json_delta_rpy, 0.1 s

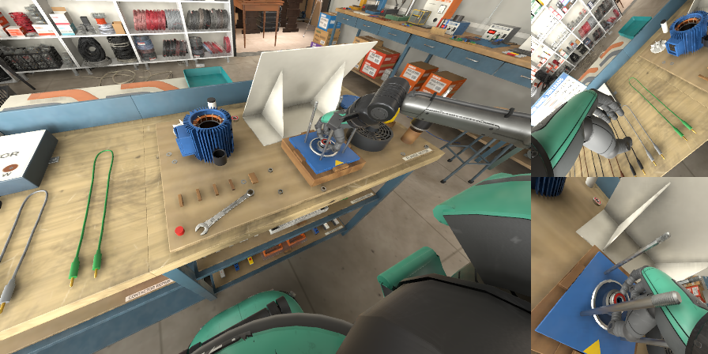R 441 -403 68, 1 -13 -99, 100 1 0, 15, tips 17 26 107, 17 67 108, 6 45 63, -10 42 56, -22 41 51. L 378 325 275, -1 0 -100, -98 18 1, 40, tips 15 -19 124, 21 -74 126, 4 -75 125, -12 -75 122, -27 -77 109. Base. Head -25 43. Camera 135 -35 416, 56 -31 -77, -41 -91 6

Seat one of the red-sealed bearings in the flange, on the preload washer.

{"right": {"position": {"x": -0.1, "y": -0.4, "z": -0.8}, "grip": 0.01}}
